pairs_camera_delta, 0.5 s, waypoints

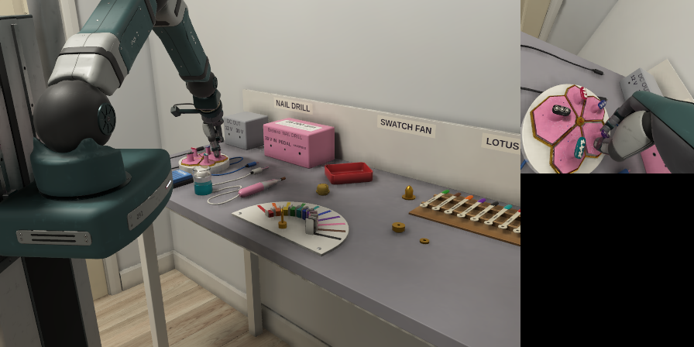R -123 -63 1461, 16 95 26, 7 -28 96, 1, tips 16 36 123, 16 59 125, 7 45 63. Base. Camera 1273, -5 -94 -34

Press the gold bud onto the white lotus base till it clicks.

position x=+0 y=+0 z=+0 grip=+6 thumb thumb_x=-1 thumb_y=-5 thumb_z=+0 index index_x=+0 index_y=+4 index_z=+0 middle middle_x=+0 middle_y=-1 middle_z=+4 | base forward=+0 left=+0 turn_left=+0.0
